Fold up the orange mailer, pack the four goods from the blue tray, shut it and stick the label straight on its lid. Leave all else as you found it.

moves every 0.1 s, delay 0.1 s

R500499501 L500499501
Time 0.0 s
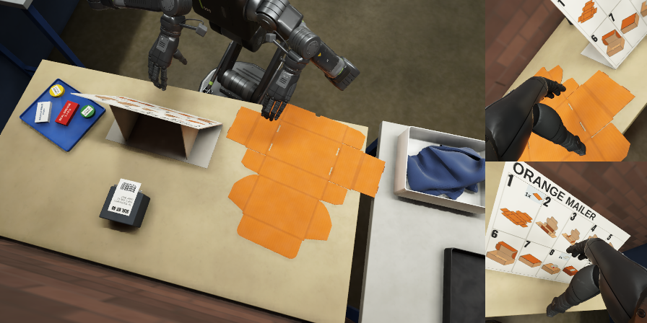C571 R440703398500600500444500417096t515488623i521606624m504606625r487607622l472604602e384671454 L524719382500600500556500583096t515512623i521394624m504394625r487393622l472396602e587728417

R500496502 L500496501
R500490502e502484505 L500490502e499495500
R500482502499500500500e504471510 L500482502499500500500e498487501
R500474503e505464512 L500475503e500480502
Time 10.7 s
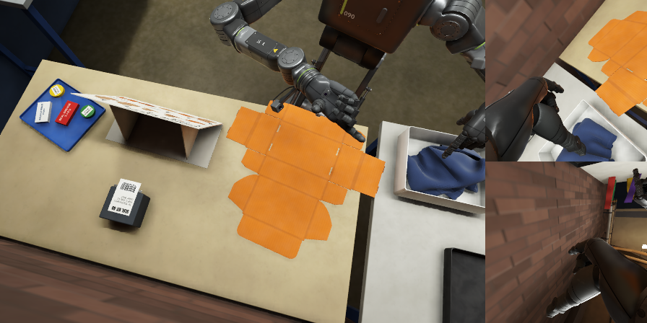C571 R544637319489441420586535462072t515488623i515605624m506544574r490540566l479539560e486679427 L644688335500600500553500585072t515512623i515395624m506456574r490460566l479461560e706696374

R449557506532514477500e493515518
R459558514532512479500e494513517
R469559521531509481500e494512517
R477558527531506482500e495511517
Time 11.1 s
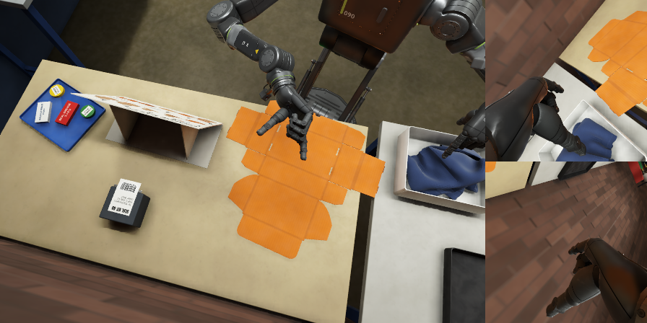C571 R521663320459491409587525458072t515488623i515605624m506544574r490540566l479539560e483685435 L644688335500600500553500585072t515512623i515395624m506456574r490460566l479461560e706696374

R481556529530505483500e497511515
R482556528529505481500e499514514
R482558525527505477500e502519513
R482557522525506475500e505522512
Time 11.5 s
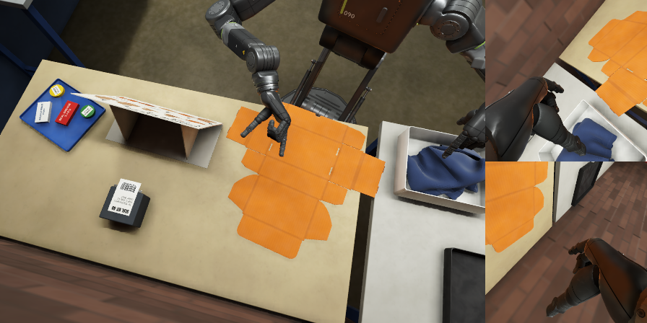C571 R511693333457547423590518461072t515488623i515605624m506544574r490540566l479539560e481693444 L644688335500600500553500585072t515512623i515395624m506456574r490460566l479461560e706696374

R484552521522506476500e506522511
R488547522519506477500e506520511
R491540521516505479500e506518511
R494531519513504482500e506514509
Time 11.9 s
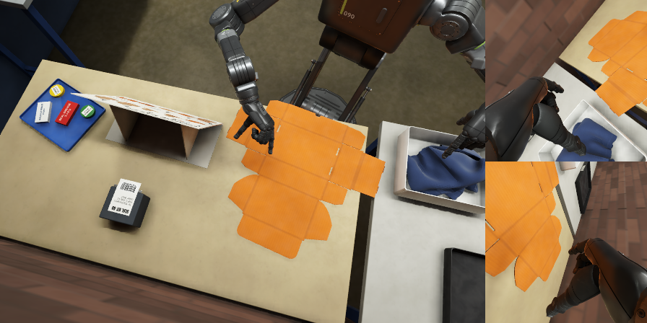C571 R506714342472577443590501457072t515488623i515605624m506544574r490540566l479539560e483700448 L644688335500600500553500585072t515512623i515395624m506456574r490460566l479461560e706696374

R497525517511503485500e505512508
R498519514509502488500e504509506
R498513511506501491500
R499507507504501494500
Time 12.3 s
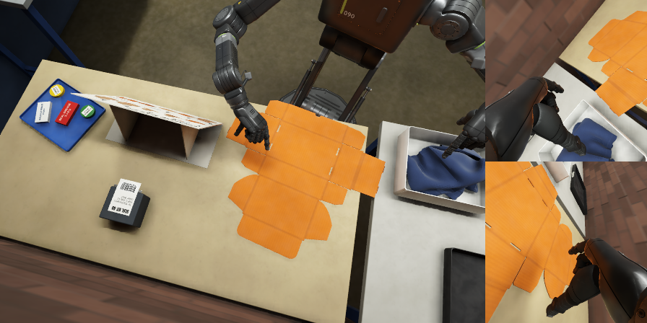C571 R505727350491591460587488452072t515488623i515605624m506544574r490540566l479539560e485706452 L644688335500600500553500585072t515512623i515395624m506456574r490460566l479461560e706696375

R499503504
hold
hold
hold
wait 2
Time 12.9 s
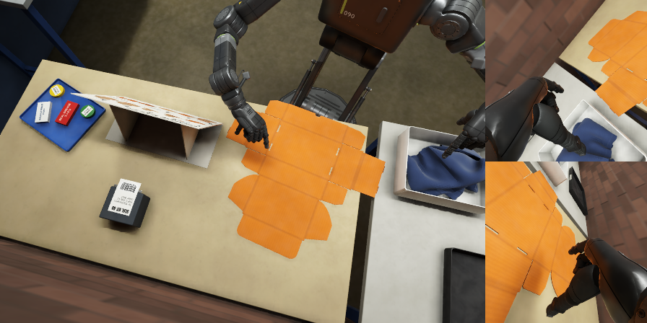C571 R505728351493592462586486451072t515488623i515605624m506544574r490540566l479539560e485706453 L644688335500600500553500585072t515512623i515395624m506456574r490460566l479461560e706696375

R499499501
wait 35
L491511507499512501500t500497501i500504501e504508512
L483523513498524503500t500495502i500510503e507514525
L480529516498528504500t500481504i500524504m500500498r500500498l500500498e503521527
L479529516498529504500t500497501i500506501m500500501r501500500l500501500
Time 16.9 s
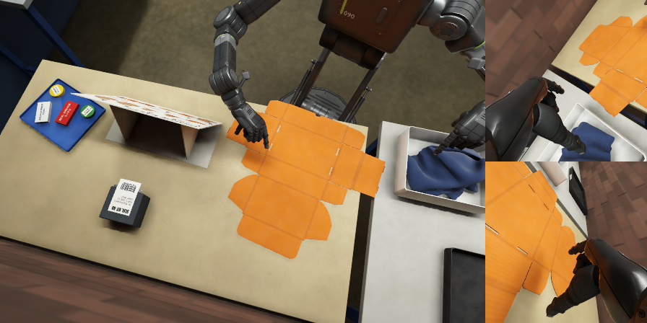C571 R505728351493592462586486451072t515488623i515605624m506544574r490540566l479539560e485706453 L639694338497600499571503571064t515508624i515402626m506456574r490460566l479461560e708701382

L479529516498529504500t500498499m500500501r500500501
L479528515498529504500t500500498i500494498r500500501l500500501
L479528515498529504500t500493498
L479528515498529504500t500492496i500504499
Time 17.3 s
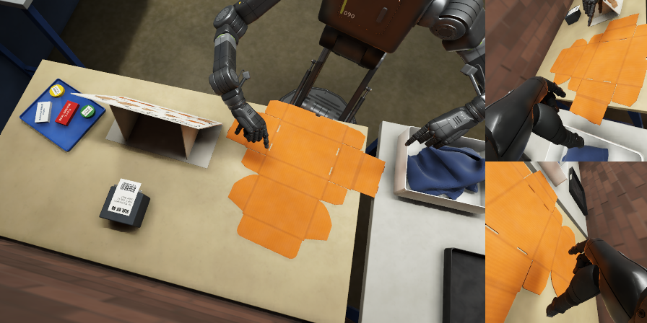C571 R505728351493592462586486451072t515488623i515605624m506544574r490540566l479539560e485706453 L630707345491600498593509535055t515501625i515407626m506456574r490460566l478461560e705710388

L480528516498529504500t500494495i500509491
L480528515498529504500t500495493i500506494
L479528515497529504500i500504492
L479528514497528504500t500494491i501505490
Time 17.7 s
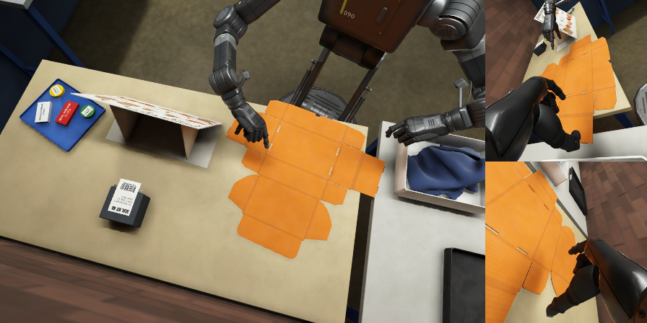C571 R505728351493592462586486451072t515488623i515605624m506544574r490540566l479539560e485706453 L622718351486599500599514498042t515493619i515415619m506456574r490460566l478461560e703713389

L481529513498528504500t500494491i500504492e486509491
L484532511498526503500t500495492i500504493
L488540507499517502500t500495495i500504496
L492547502t500494500i501507498m500500499r500500499l501500499
